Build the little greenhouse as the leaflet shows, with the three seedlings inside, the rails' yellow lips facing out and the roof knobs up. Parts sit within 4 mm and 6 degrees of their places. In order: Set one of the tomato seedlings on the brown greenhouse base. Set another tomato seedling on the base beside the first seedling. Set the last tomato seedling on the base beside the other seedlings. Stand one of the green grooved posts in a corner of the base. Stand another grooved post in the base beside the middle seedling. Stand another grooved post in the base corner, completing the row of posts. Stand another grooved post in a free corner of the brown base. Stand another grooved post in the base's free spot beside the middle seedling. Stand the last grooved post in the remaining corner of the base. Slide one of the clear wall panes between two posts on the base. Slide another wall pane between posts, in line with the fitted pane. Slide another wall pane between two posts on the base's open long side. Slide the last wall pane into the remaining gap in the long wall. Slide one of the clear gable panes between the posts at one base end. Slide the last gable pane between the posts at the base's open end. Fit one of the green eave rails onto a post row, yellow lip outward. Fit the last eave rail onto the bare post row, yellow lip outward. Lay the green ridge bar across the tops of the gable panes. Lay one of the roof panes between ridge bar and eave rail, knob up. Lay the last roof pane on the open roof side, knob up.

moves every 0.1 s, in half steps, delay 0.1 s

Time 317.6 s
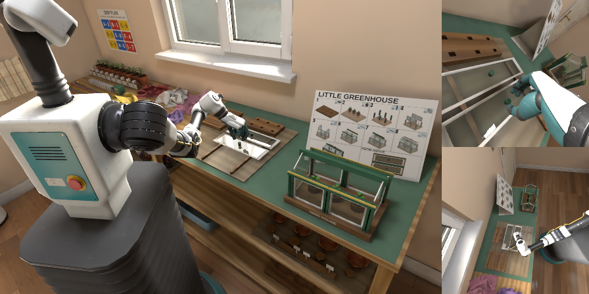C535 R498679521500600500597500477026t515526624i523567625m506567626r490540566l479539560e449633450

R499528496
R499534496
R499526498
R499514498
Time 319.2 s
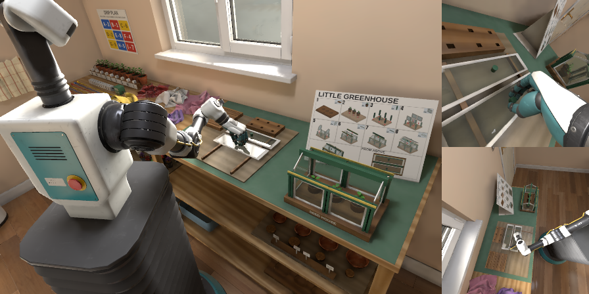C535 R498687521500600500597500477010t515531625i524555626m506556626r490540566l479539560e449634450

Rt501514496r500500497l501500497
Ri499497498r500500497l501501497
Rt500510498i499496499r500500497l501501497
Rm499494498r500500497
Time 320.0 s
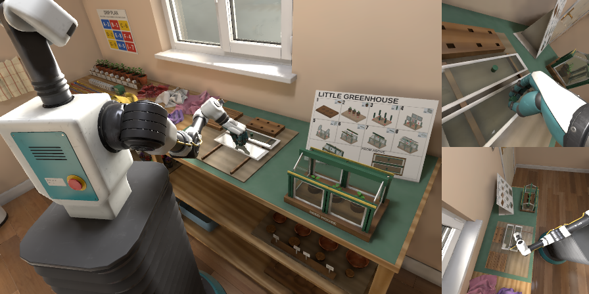C535 R498687521500600500597500477007t515535625i524556626m506556626r490540560l479540554e449634450

R499432498
R499414498t500511496i499495498r499501498l500501498
R505396496t501512496m500493497
R518392493497500502500t501513495i499494497r500501499
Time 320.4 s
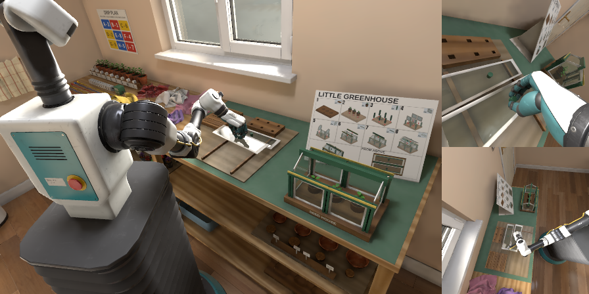C535 R498672521500600500597500477006t515535624i524556625m506556626r490541557l478541552e449633450

R543400486494500505500t501514495m500492496r500502499l500501499
R565418479491500507500
R586440473489500509500
R598456468487500510500
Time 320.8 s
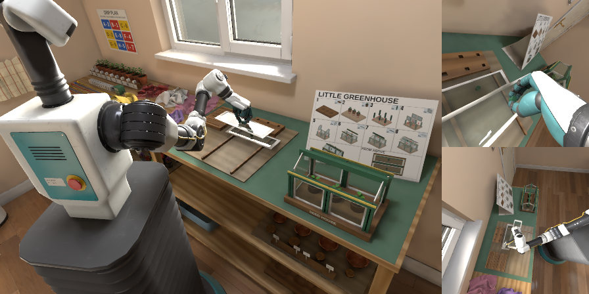C535 R507655518497600496597502477006t516535624i524556625m507556626r490543556l478542551e456628453

R602468465486500511500
R601472463486500511500
R596474457487500513500
R595476450489500512500
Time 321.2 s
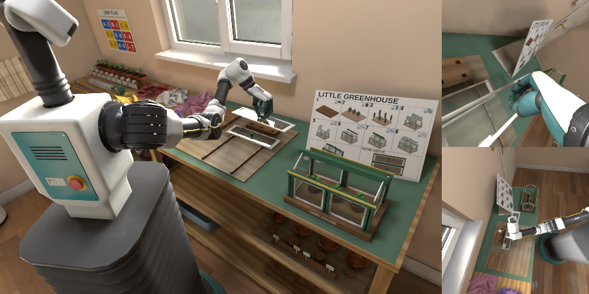C535 R531647510487598485597509477006t516535624i524556625m507556626r490543556l478542551e476616455

R591478441487500510500
R583482431487500510500
R576484422487498510500
R571486416489498509500
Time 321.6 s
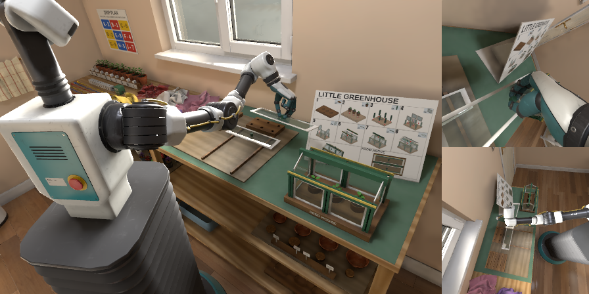C535 R550644497478595476596516476006t516535624i524556625m507556626r490543556l478542551e489609451

R563490409489500509500
R555492405490500510500
R551494400489500509500
R550494402491500507500
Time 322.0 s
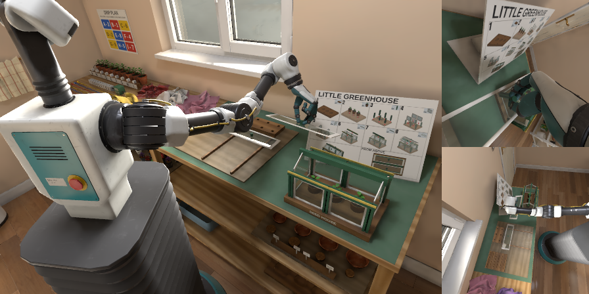C535 R562643480472591469595520475006t516535624i524556625m507556626r490543556l478542551e497610444

R548494400489500509500
R548494400490500510500
R548494403492500509500
R550494402491500507500
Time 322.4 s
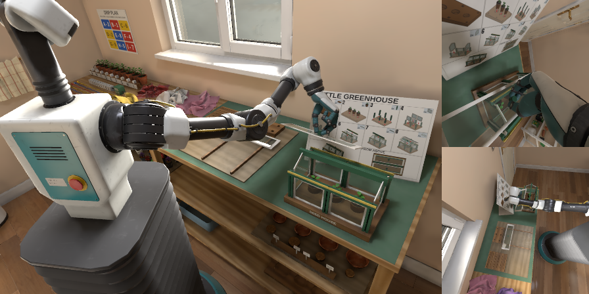C535 R573642459466586463593525473006t516535624i524556625m507556626r490543556l478542551e506611432

R547496401489500509500
R543502410491500507500
R529520434494500505500
R516536459495500504500
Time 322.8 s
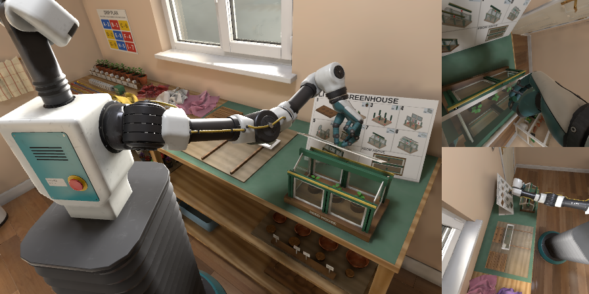C535 R585643437460581457591529471006t516535624i524556625m507556626r490543556l478542551e514607422

R502526483t499514495
R496506495
hold
hold
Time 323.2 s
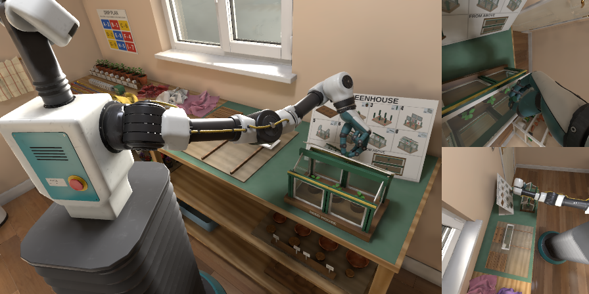C535 R586648434459579455591531471006t515535624i524556625m507556626r490543556l478542551e514607422

hold
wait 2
R492494496
hold
hold
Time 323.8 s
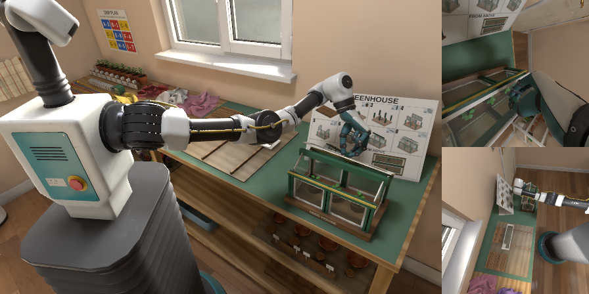C535 R586648434459580455591530471006t515535624i524556625m507556626r490543556l478542551e514608422

hold
R495496497500498500500
R493498498497496500500
R493500498496496501500
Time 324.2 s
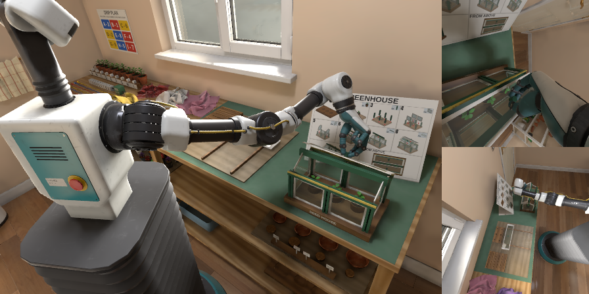C535 R586648433460579454591530472006t515535624i524556625m507556626r490543556l478542551e513608421

R493500501494496502500
R494500499
R494500499
R495500497
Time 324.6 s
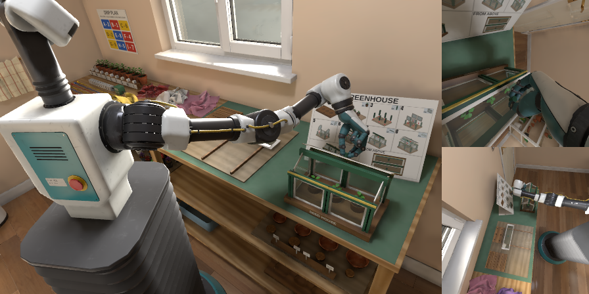C535 R586649434460578451591530473006t515535624i524556625m507556626r490543556l478542551e513608424

R493504495
R493506495
R495506497
R495504497505500496500
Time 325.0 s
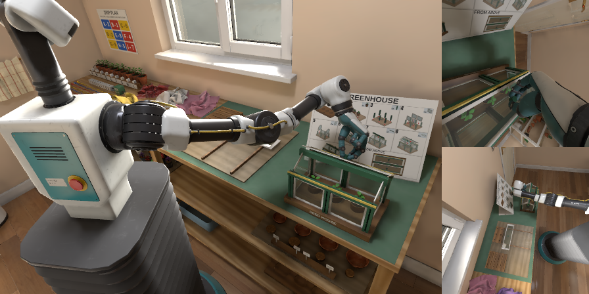C535 R586651434460577451591530473006t515535624i524556625m507556626r490543556l478542551e512608423

R493502495510500490500
R494500492513500487500
R494502492513500490500
R493500495508500494500
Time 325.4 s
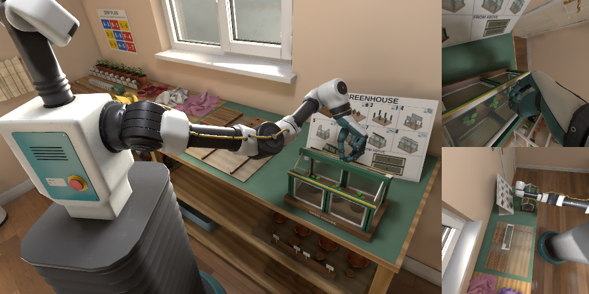C535 R586653433466584457593525475006t515535624i524556625m507556626r490543556l478542551e514615412

Rt501514495i499495499
hold
hold
hold
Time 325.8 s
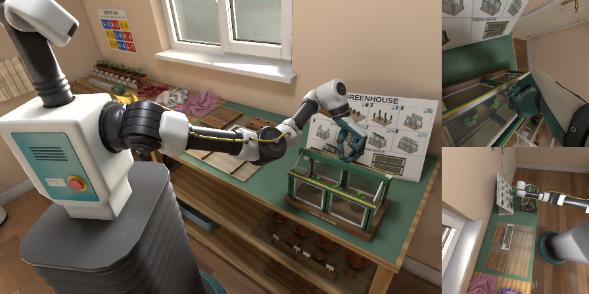C535 R585653433467585459594525475006t515535624i524555625m507556626r490543556l478542551e514615410

Rt500507498i499498499m499496498
Rt500501500i500501500m500500501
Rt500498500i500502500m500502500
Rt500496500i500504500m501504500
R495500497t500490500i501511500m500511499r500499502l500499501
Rt500489500i500512500m500512499r500496504l501497503
Rt500489500i500511500m499507499r500499505l500499504
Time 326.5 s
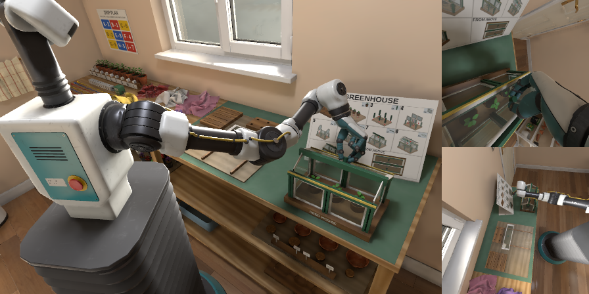C535 R585653433467585459594525475019t515530624i524563625m507564625r490542557l478541551e514615410

Rt500491500i499508500m499501500r500499503l500499503
R497492500r500501505l501499505
R502482506t500502500i500501500m500501500r500499506l501499505
R503462508t501511499i500496500m500498499r500500503l501500503
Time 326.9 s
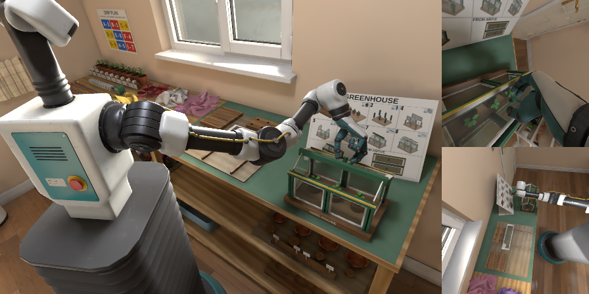C535 R585653433467585459594525475034t515521624i524572625m506568625r490541561l478539556e514615410

R499444506t501516498i499492499m500496498r500500497l500501498
R484446518504494499500t500501501i500497501m500499501r500500501l500500501
R459468548509486498500t500499500i500500501m500499500r500500501l500500501
R442492572512480498500t499494501m500502501r500500503l500500502
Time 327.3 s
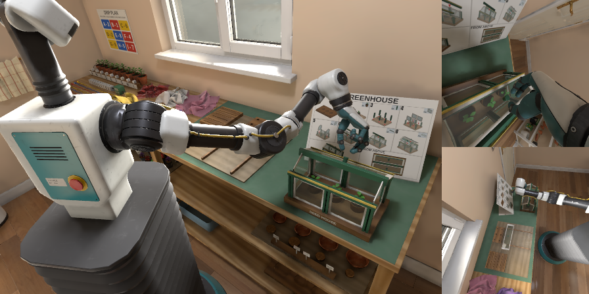C535 R584644438468586459594525479021t515530623i523567625m506566625r490540564l479539558e515613412

R434504584513478497500t500497501
R433508586514476499500
R435510585514476499500
R435510585514476499500
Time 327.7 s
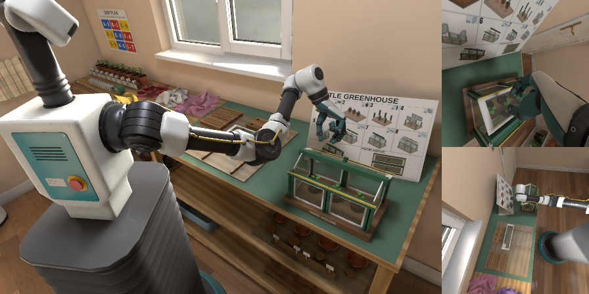C535 R572645456477590463597524497027t515526624i523568626m506568625r490541566l478539559e509621415

R435510585514476499500
R435508585516476498500
R436508584516478498500
R435510585514476499500
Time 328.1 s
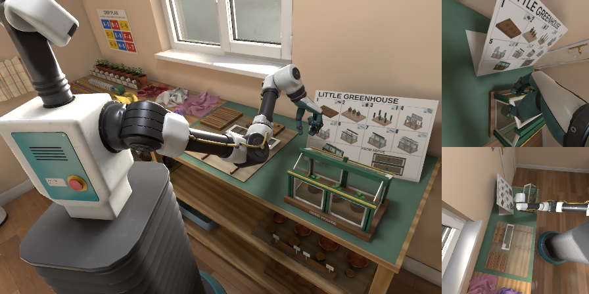C535 R558648475484594469596522517027t515526625i523568626m506568625r490541566l478539559e500627423

R435510585513476497500
R436510584515476496500
R436510584516476498500
R436510584514476499500
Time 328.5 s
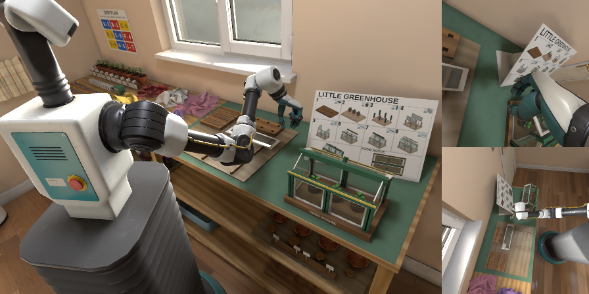C535 R545651493491597477592517536027t515526625i523568626m506568625r490541566l478539559e489631432

R436508584514476499500
R435508582514476499500
R435510582516476498500
R436510584515476496500
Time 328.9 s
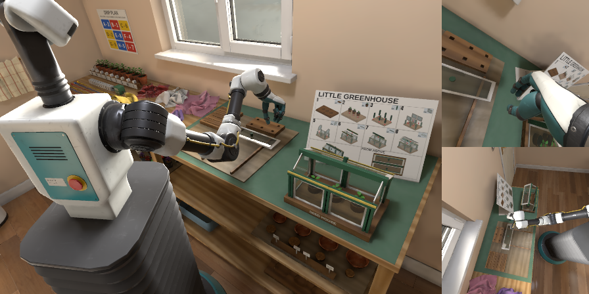C535 R532654512495599485584512553027t515526625i523568626m506568625r490541566l478539559e478632440

R436512584515478496500
R438522580516478498500
R445540572514478499500
R456558558512482498500
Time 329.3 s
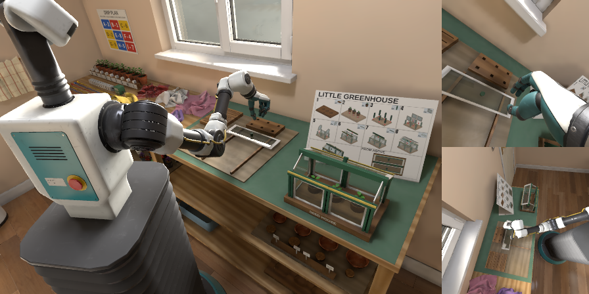C535 R521657528499600494575505566027t515526625i523568626m506568625r490541566l478539559e470632446

R468576541509488498500
R481580521
R492570506
R499546498
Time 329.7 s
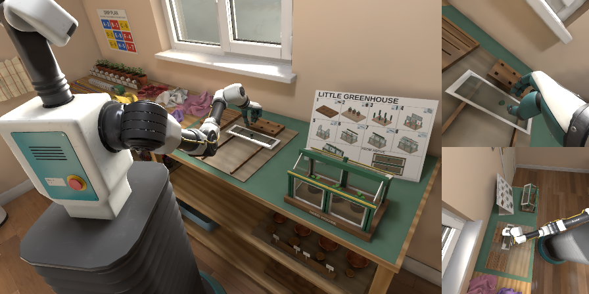C535 R514674539500600499568501573027t515526625i523568626m506568625r490541566l478539559e464632448

R499520496
hold
hold
hold
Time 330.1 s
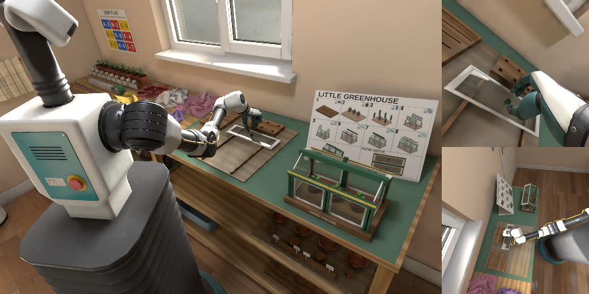C535 R514679538500600500569500573027t515526625i523568626m506568625r490541566l478539559e464633447

hold
hold
R502496499
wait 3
R499512498
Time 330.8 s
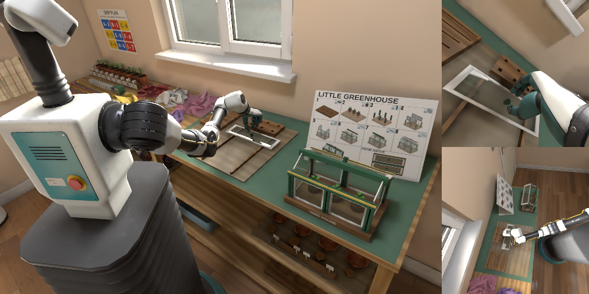C535 R514679538500600500569500573027t515526625i523568626m506568625r490541566l478539559e464633447

R499530498500498500500
R499534498
R499524498
R497512500
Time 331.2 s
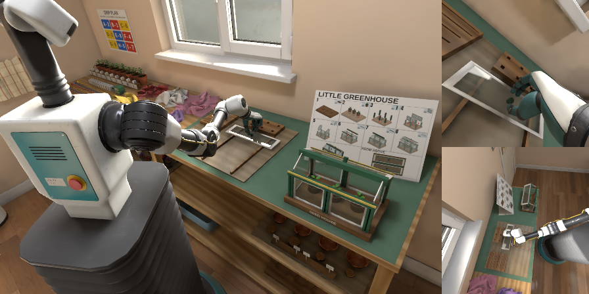C535 R515685538500600499568501573027t515526625i523568626m506568625r490541566l478539559e464632448

hold
hold
hold
Rt500506500i500494500m500495500
hold
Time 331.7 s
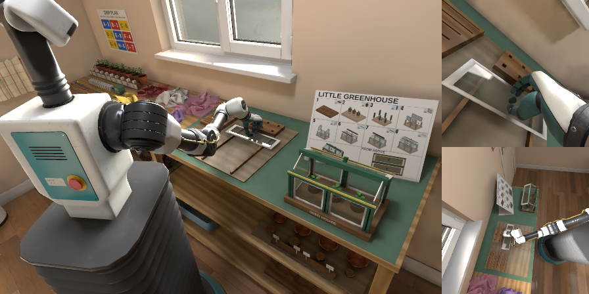C535 R514687539500600500568500573026t515526625i523567626m506568625r490541566l478539559e464632448

Rt500506500i500494500m500495500
Rt500505500i500494500m500495500
Rt500505500i500494500m500495500
Rt500505500i500493500m500495500
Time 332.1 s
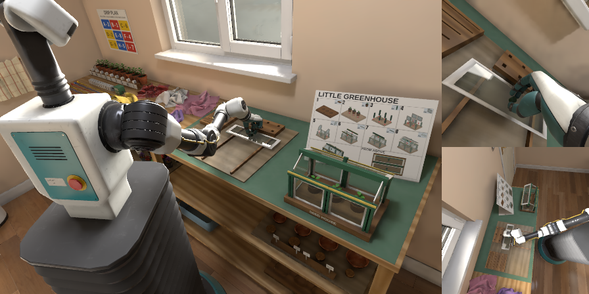C535 R514687539500600500568500573012t515533625i524559626m506561625r490541566l478539559e464632448

Rt500502499i500498499m500499500
Rt500507497i499496498m500498498r500500499
Rt501513495i499495497m500496497r500500497l501500498
Rt501515495i499493497m500494497
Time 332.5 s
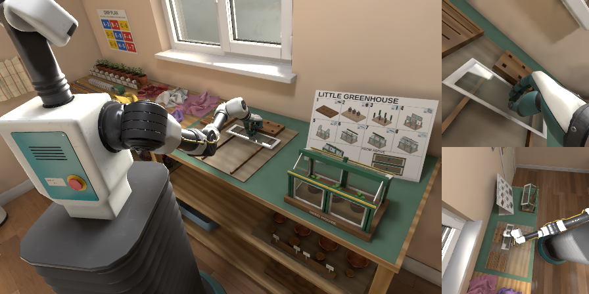C535 R514687539500600500568501573008t515535624i524557626m506559625r490541566l478539559e464632448

Rr500500497l501500497
Rm500494498r500500497
Rr500500497l500500498
Rr500500497l500500498
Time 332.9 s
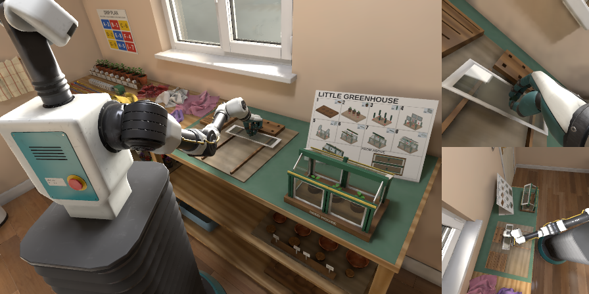C535 R514687539500600500568501573006t515537624i524556625m506559625r490540562l479540556e464632448

hold
Rt502512496r500501497l500501498
R499492498
R499478498r500501498l500501498
